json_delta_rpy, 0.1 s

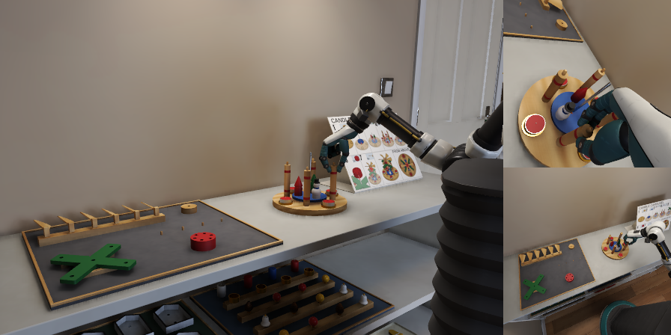R 529 -307 948, -2 3 -100, 96 27 -1, 13, tips 14 33 124, 24 61 126, 6 61 125, -10 42 56, -22 41 51. Base. Camera 33 871 1205, 56 -81 -20, -82 -57 0

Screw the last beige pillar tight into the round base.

{"arm": {"position": {"x": 0.7, "y": -0.5, "z": 0.1}, "rotation": {"roll": -0.3, "pitch": 0.2, "yaw": -10.9}, "grip": 0.00}}
